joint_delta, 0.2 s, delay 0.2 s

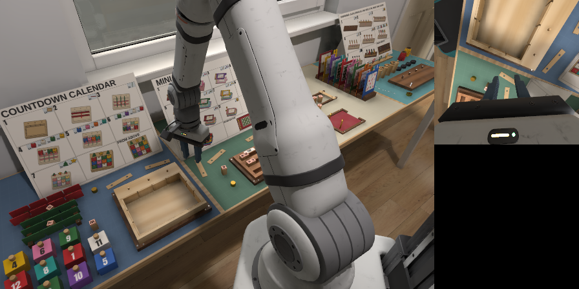R joints 46 34 119 -1 26 58, 380 -327 848, 0 -1 -100, 97 -23 0, 34. Torso joints 504. Base. Camera 133 238 1416, 21 -73 -65, -97 -26 -3

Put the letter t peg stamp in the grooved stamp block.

R342527441504533464500 B500500500
